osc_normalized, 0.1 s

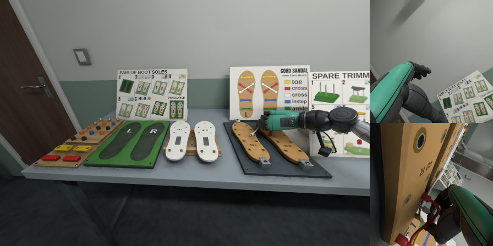R 739 -286 63, 94 8 -34, -13 98 -13, 0, tips 18 38 106, 19 53 108, 6 45 62, -10 43 56, -22 42 51. L 474 236 454, 76 1 -66, -66 0 -76, 96, tips 15 12 123, 21 -106 124, 4 -106 125, -13 -107 122, -28 -104 102. Base. Head 5 10. Camera 233 8 323, 88 8 -47, 8 -100 -3

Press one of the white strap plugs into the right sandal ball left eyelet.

[-0.005, -0.002, -0.006, 0.000, 0.000, 0.000, 1.00, 0.000, 0.000, 0.000, 0.000, 0.000, 0.000, 0.000, 0.000, 0.000, 0.000, 0.000, 0.000, 0.000, 0.000, 0.000, 0.000, 0.000, 0.000, 0.000, 0.000, 0.000, -1.00, 0.000, 0.000, 0.000, 0.000, 0.000, 0.000, 0.000, 0.000, 0.000, 0.000, 0.000, 0.000, 0.000, 0.000, 0.000, 0.000, 0.000, 0.000, 0.000, 0.000]
